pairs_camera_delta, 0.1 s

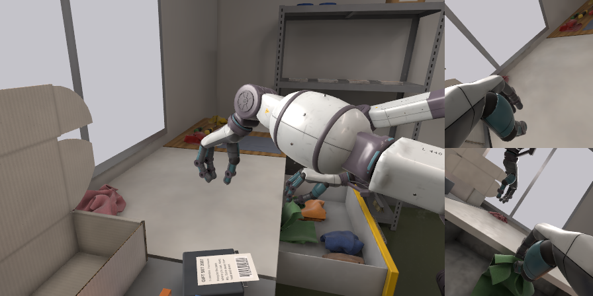R 249 179 978, -56 74 37, -79 -61 0, 0, tips 22 51 151, 29 72 155, 6 69 154. L -9 80 803, -1 95 31, 86 17 -49, 30, tips 22 -33 153, 30 -83 155, 6 -84 154. Base. Camera 1273, 1 -95 -31

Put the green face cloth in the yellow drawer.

R: position x=+5 y=+2 z=+0 rotation rx=-0.6 ry=+0.4 rz=-2.1 thumb thumb_x=+2 thumb_y=+20 thumb_z=-9 index index_x=+0 index_y=-17 index_z=-7 middle middle_x=+1 middle_y=-7 middle_z=-4 | L: position x=+0 y=+0 z=+0 thumb thumb_x=+0 thumb_y=+0 thumb_z=+0 index index_x=+0 index_y=+0 index_z=+0 middle middle_x=+0 middle_y=+0 middle_z=+0 | base forward=+0 left=+0 turn_left=+0.0
